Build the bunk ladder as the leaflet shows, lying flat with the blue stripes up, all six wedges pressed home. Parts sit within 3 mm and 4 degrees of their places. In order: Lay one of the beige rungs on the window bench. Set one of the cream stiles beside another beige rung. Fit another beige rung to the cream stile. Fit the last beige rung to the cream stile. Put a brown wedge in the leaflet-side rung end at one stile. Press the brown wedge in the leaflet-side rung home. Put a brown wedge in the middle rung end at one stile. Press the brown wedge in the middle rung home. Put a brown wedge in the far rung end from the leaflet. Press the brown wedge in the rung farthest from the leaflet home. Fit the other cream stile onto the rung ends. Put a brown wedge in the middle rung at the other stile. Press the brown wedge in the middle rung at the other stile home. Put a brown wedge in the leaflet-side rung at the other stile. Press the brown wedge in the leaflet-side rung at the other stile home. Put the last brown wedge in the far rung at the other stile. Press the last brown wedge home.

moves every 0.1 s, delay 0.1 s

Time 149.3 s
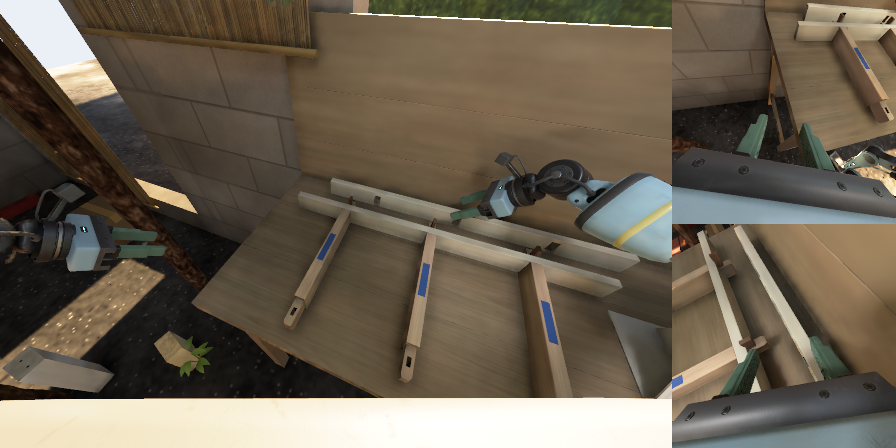C548 R592605364446574540561501580070e633558266 L406595327550571550570500429045e357543226 E500548

R529504492500484500500
R521503495500489500500
R512502497500494500500
hold
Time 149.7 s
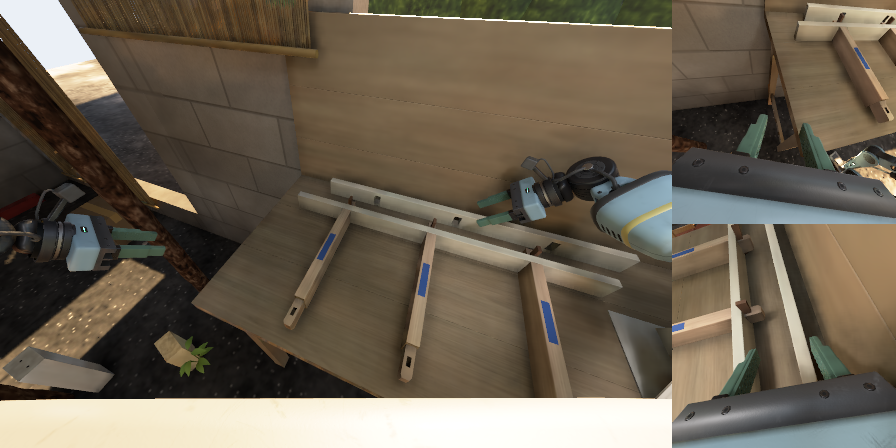C548 R605607360438573528541501591070e631559269 L406595327550571550570500429045e357543226 E500548

hold
hold
R499510502500500499496
R498521504
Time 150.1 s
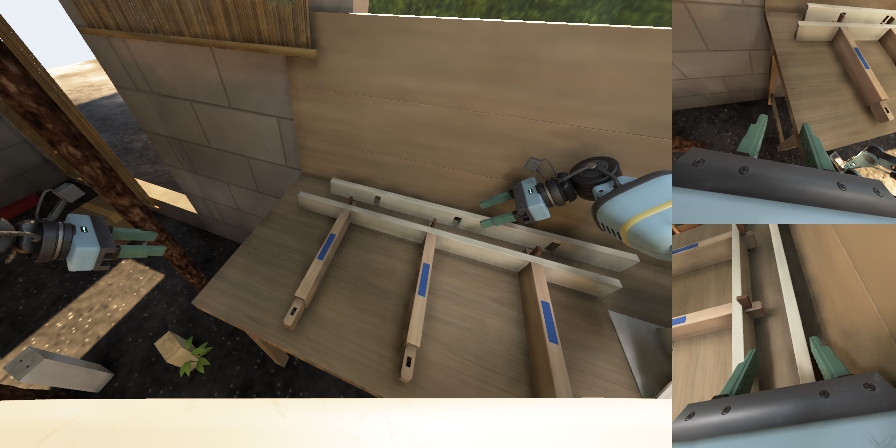C548 R605609361437573526539500592066e630560270 L406595327550571550570500429045e357543227 E500548

R496528506501501500500
R495527506501501500500
R492520506
R491513505
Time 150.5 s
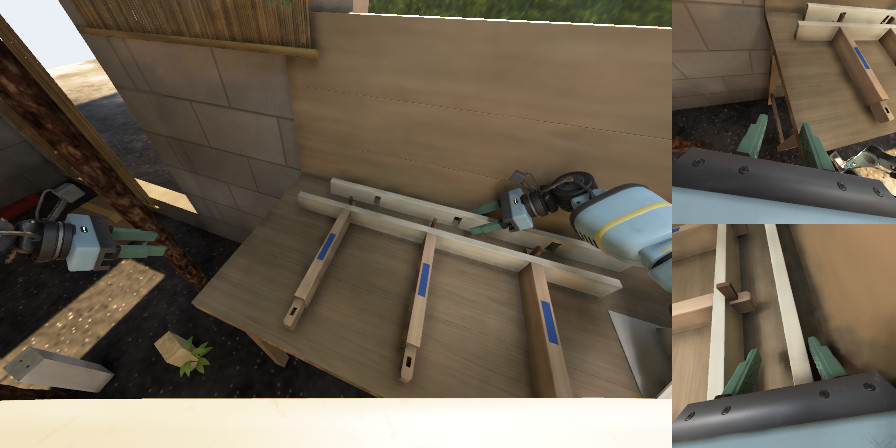C548 R604619363437573527540500592066e626564272 L406595327550571550570500429045e357543226 E500548

R494506503
hold
hold
R500500500500500500460
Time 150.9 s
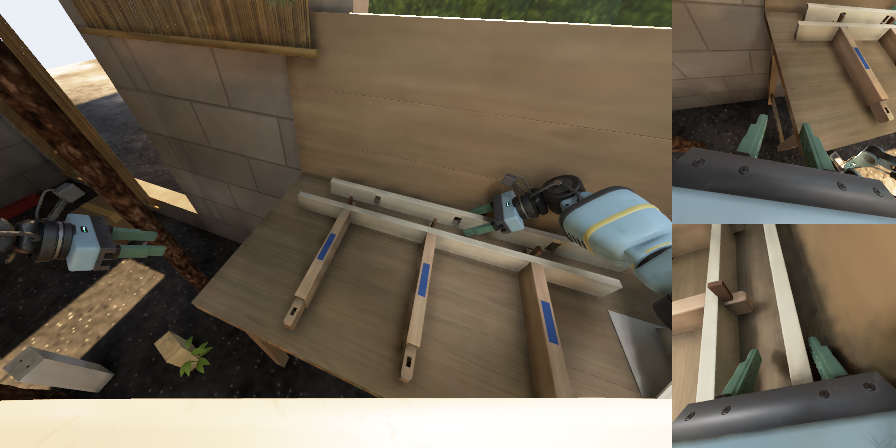C548 R602621364438573527540500592066e624566274 L406595327550571550570500429045e357543226 E500548

R500500500500500500460
R499500500500500500460
R499500499500500500460
R499501499500500500466
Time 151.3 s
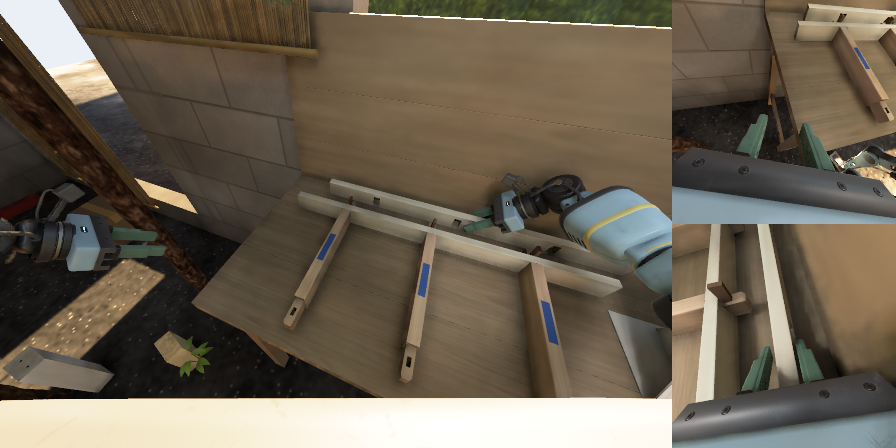C548 R602621364438573528540499592027e624566274 L406595327550571550570500429045e357543226 E500548

R500501499
hold
hold
R500490499
R498477499e509486497
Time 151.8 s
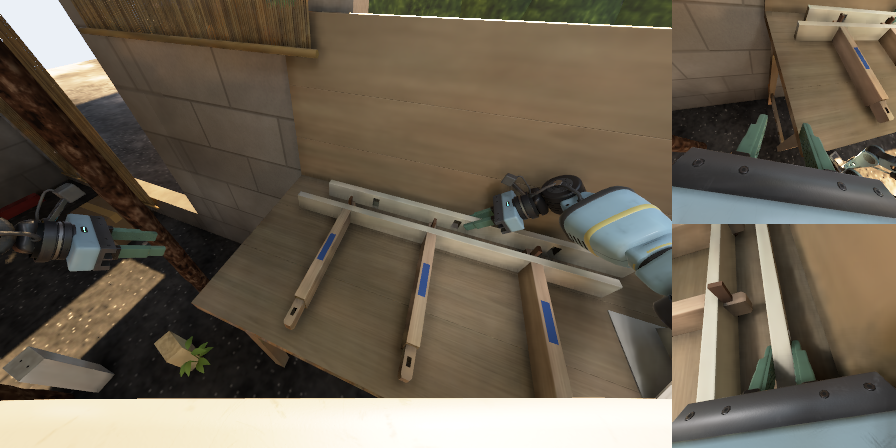C548 R602621364438573528540499592022e624566274 L406595327550571549570500429045e357543226 E500548

R493460500
R485452497
R472455494
R461464492
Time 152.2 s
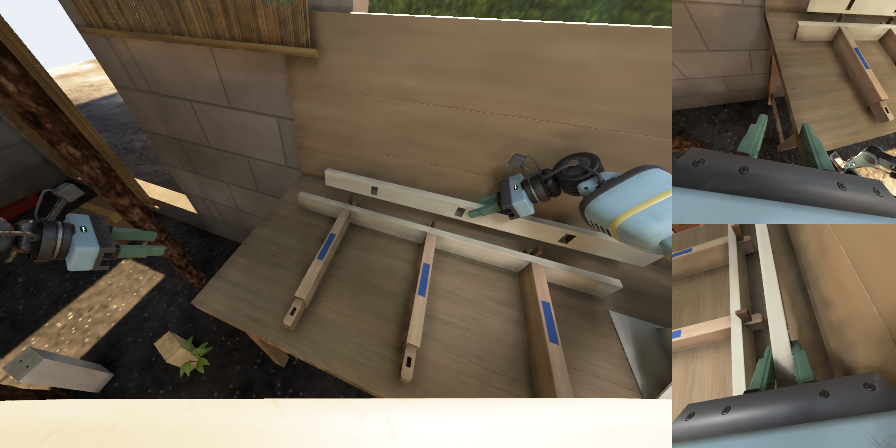C548 R597604363439574528541499591022e629558271 L406595327550571550570500429045e357543226 E500548

R453475491
R448482490
R446489488
R446493488
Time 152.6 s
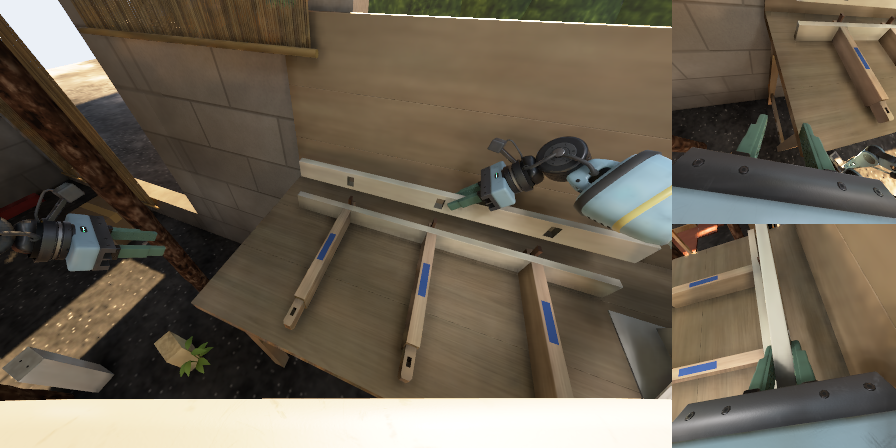C548 R573595358439574528541499591022e631554270 L406595327550571550570500429045e357543226 E500548

R447498488
R446500489e490499512
R446501489
R446501488
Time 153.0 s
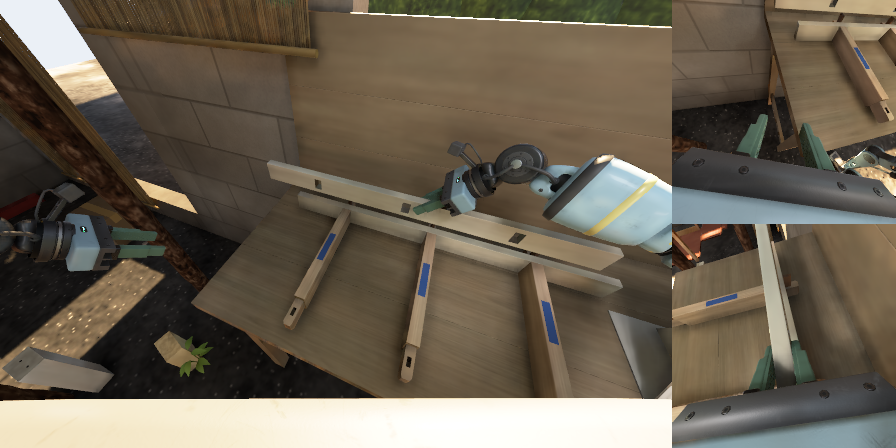C548 R552595354439574528541499591022e628554273 L406595327550571550570500429045e357543226 E500548

R448504488
R450504489
R460502491
R473501493
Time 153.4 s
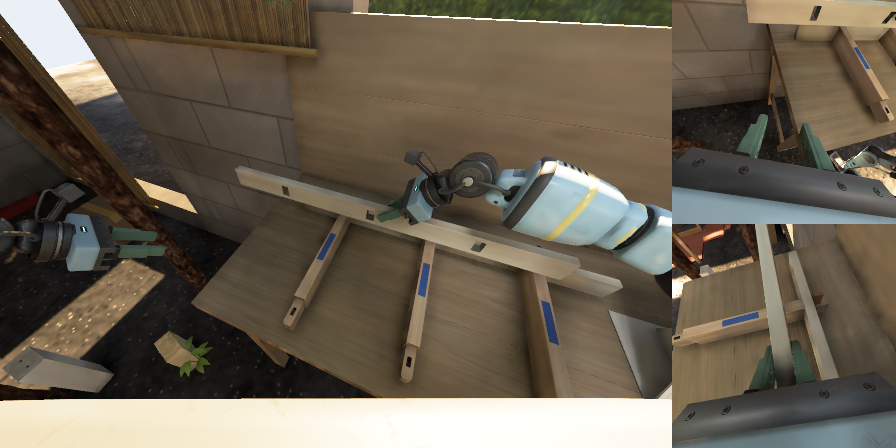C548 R530597350439574528541499591022e621555281 L406595327550571549570500429045e357543226 E500548

R487500496
hold
hold
hold
B497500498
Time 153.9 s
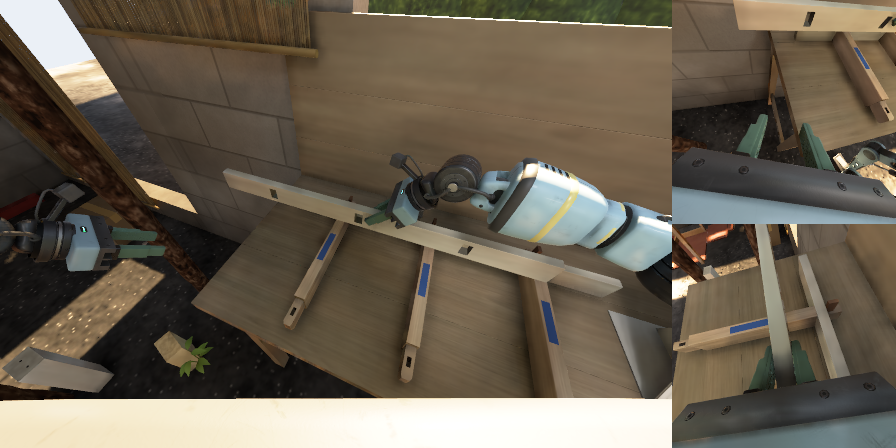C548 R525597349438574527540500592022e617556283 L406595327550571550570500429045e357543226 E500548

B489500491
R500498499501500501500 B477499482
B465499473
B454498465
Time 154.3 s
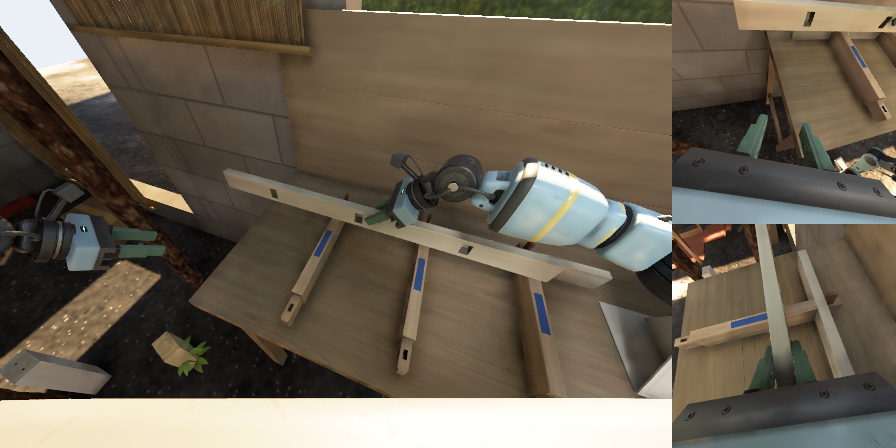C548 R525598348438574527540500592022e618556282 L406596326550571549570500429045e357542225 E500548

B446498458
B440499453
R500498499500500501500 B436500451
B435499450
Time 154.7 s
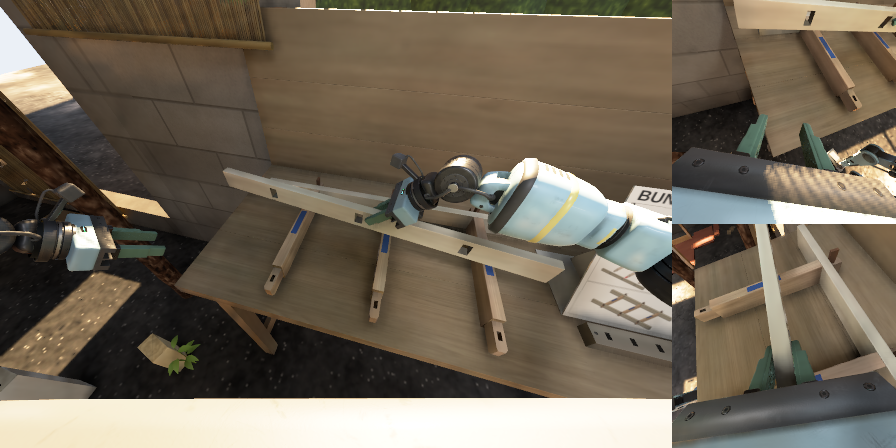C548 R525598349438573528540499592022e617556283 L405595327550571549570500429045e356543226 E500548

B437499451
B441499454
B448499459
B456499465
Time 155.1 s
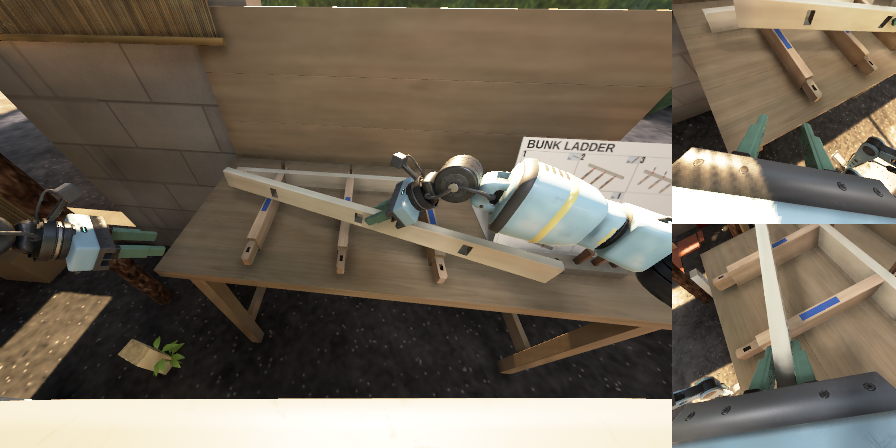C548 R525597349438573528540500592022e617557284 L405595327550571550570500429045e356543227 E500548

B466500473
B477500481
B489499491
hold
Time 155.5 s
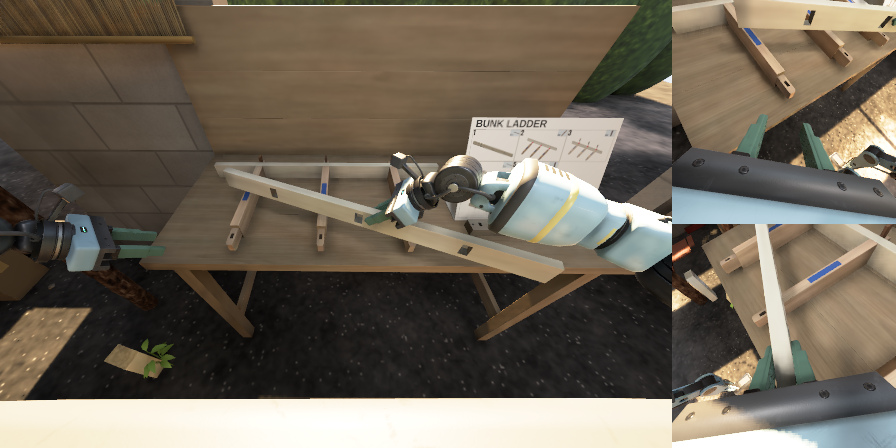C548 R525597349438573528540500592022e617557284 L405595327550571550570500429045e357543227 E500548

hold
hold
hold
hold
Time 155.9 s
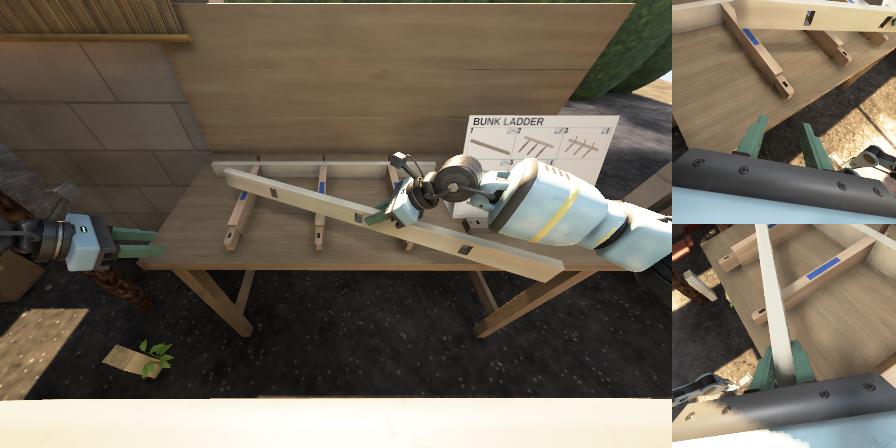C548 R525598349438573527540500592022e617557283 L406595326550571549570500429045e357543226 E500548

hold
hold
R493503495500495501500
R485506489500490501500
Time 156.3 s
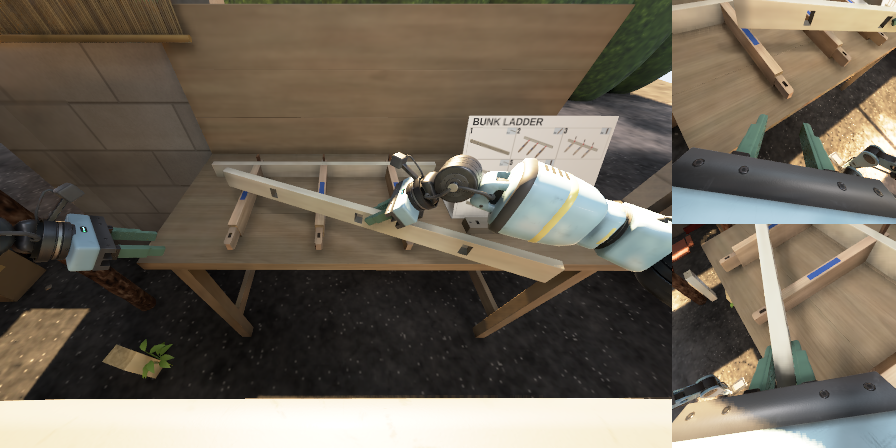C548 R525598349438573527539500592022e617557283 L406595327550571549570500429045e357543226 E500548

R477508484500485501500
R472508482501484500500
R465511477501484500500
R461514474500485501500
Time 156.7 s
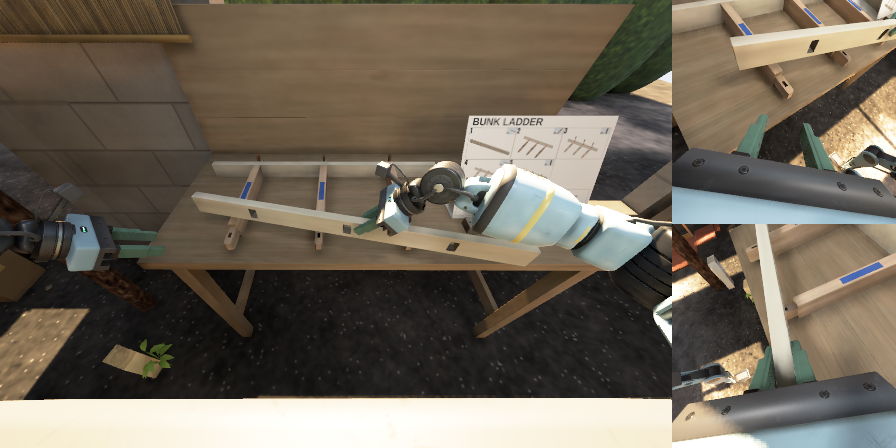C548 R516601342433573513519500598022e612560286 L406595327550571549570500429045e357543226 E500548

R464524475500489501500
R471532481500494501500
R483532489
R493524495500499501500
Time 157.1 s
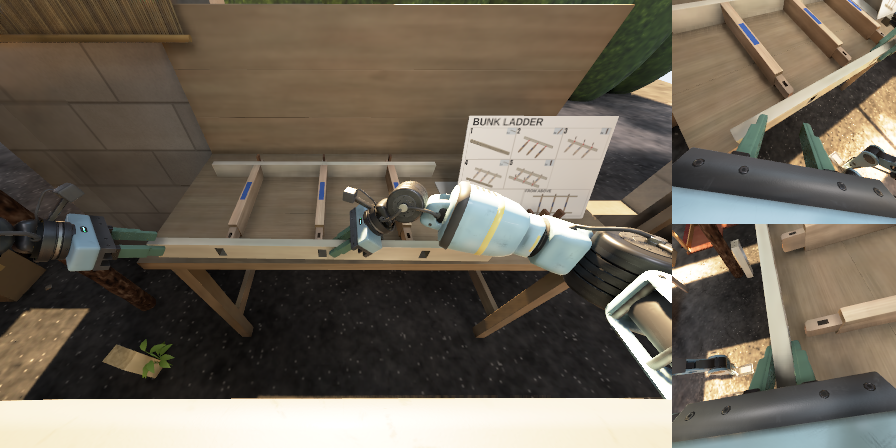C548 R500612333432573502502500600022e602567290 L406595327550571549570500429045e357543226 E500548

R499512499
R500503500
hold
hold
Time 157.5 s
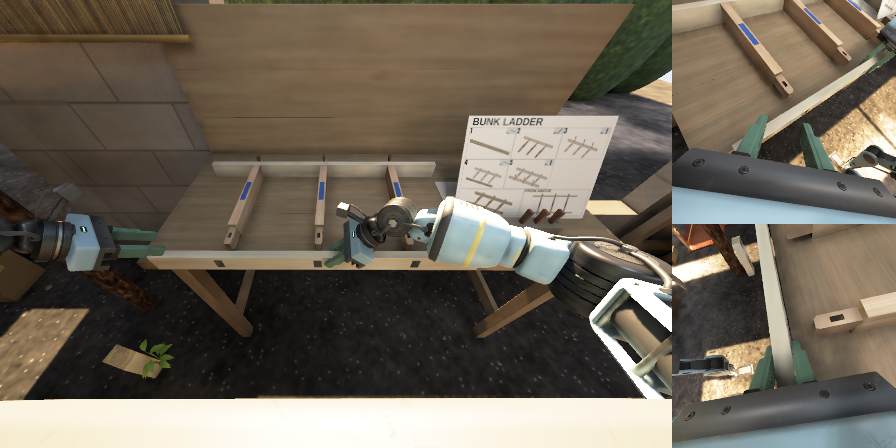C548 R498619332432573501501500600022e600571289 L406595327550571550570500429045e357543226 E500548

hold
hold
R500498500
hold
R500498500500499501500
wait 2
R500501506500501500500
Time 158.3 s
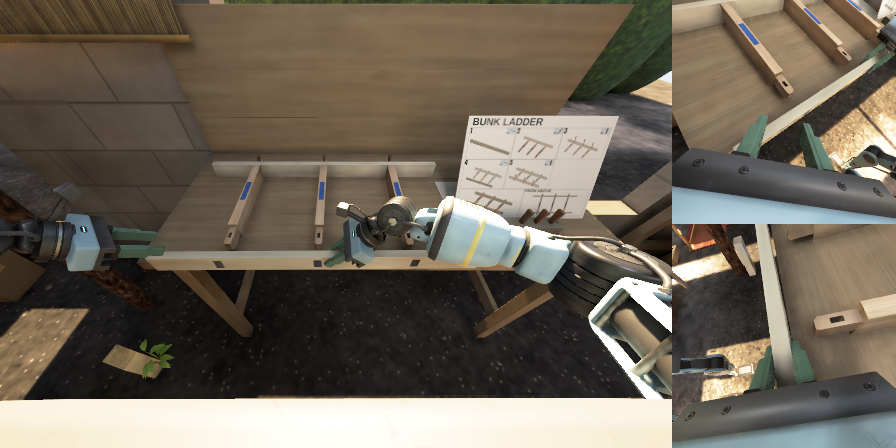C548 R498619332432573500500500600022e600571290 L406595327550571550570500429045e357543226 E500548

R500502512500501500500
R500502514500501500500
R501502512500502500500
R501501509
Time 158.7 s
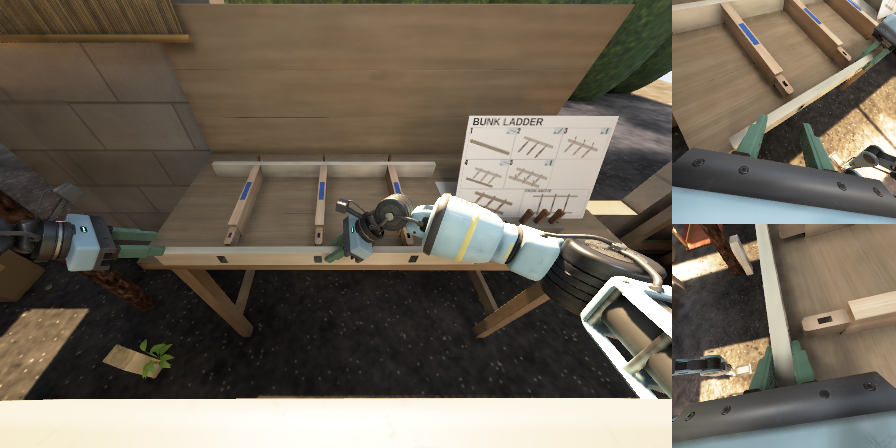C548 R498620336433574501502500600022e597571290 L406595327550571549570500429045e357543226 E500548

R500499508
R500499508
R500499508
R500499508
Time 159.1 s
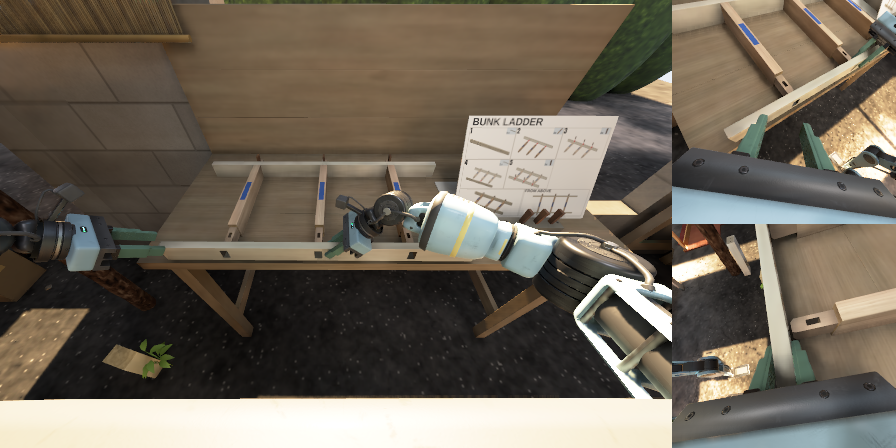C548 R498621340433574501502500600022e595571291 L406595327550571550570500429045e357543226 E500548

R500499507
hold
hold
hold
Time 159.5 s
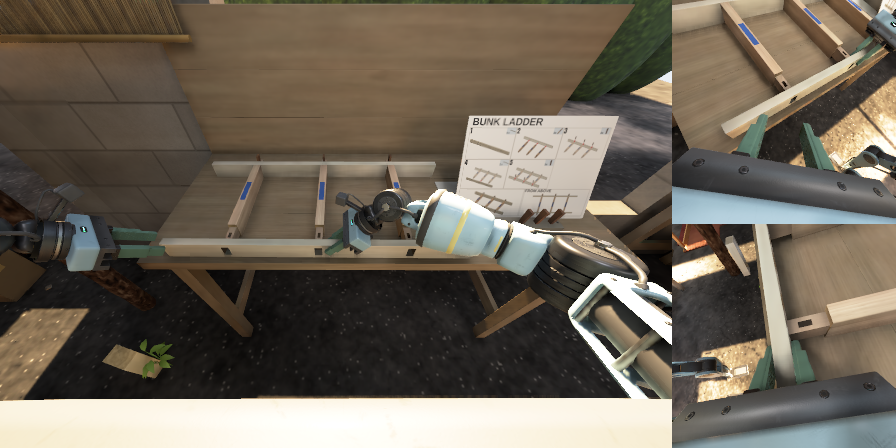C548 R498621342433574501502500600022e594571292 L406595327550571549570500429045e357543226 E500548

R501498508
R500498515500500500500
R500498519
R500498520
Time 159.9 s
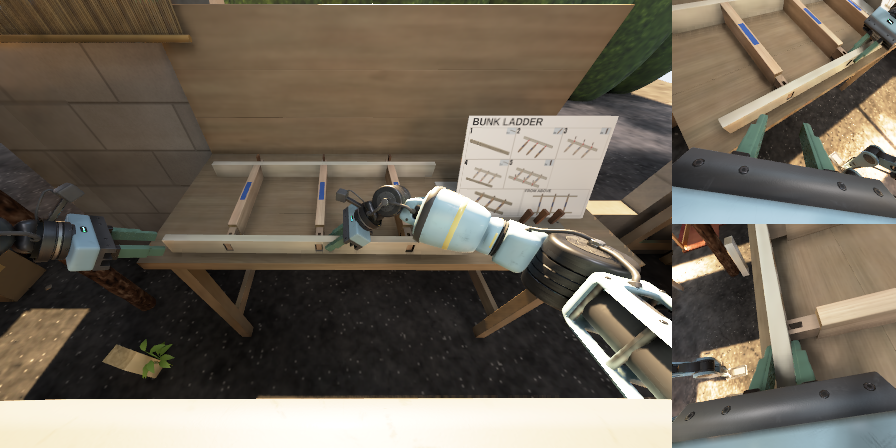C548 R498621347433574501502501600022e590571293 L406595327550571550570500429045e357543226 E500548

R500498520
R500498518
R500498513
R500498509
